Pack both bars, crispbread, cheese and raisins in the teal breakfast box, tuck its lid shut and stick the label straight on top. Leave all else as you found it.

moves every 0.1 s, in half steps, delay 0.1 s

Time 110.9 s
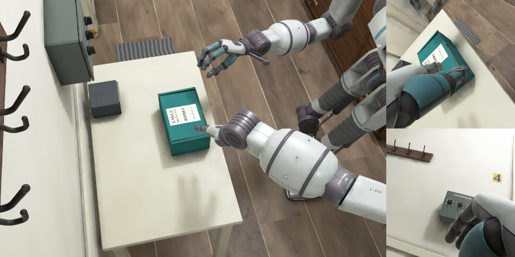C558 R517782495427540445457410492038t521529653i530587655m505588655e662812585 L520783401480592467533474409057t588392606i547321617m508308624e627715331

hold
hold
hold
hold
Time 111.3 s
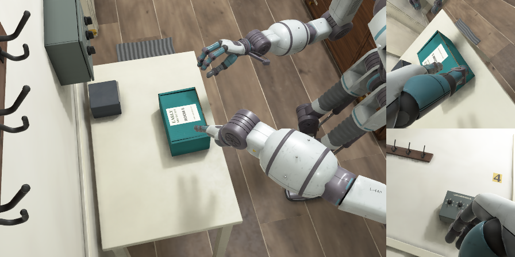C558 R517782495427540445457410492038t521529653i530587655m505588655e662812585 L520783401480592467533474409057t588392606i547321617m508308624e627715331

hold
hold
hold
hold
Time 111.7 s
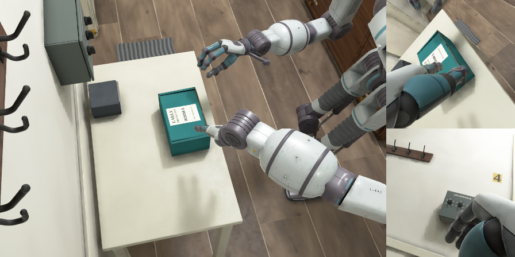C558 R517782495427540445457410492038t521529653i530587655m505588655e662812585 L520783401480592467533474409057t588392606i547321617m508308624e627715331

done
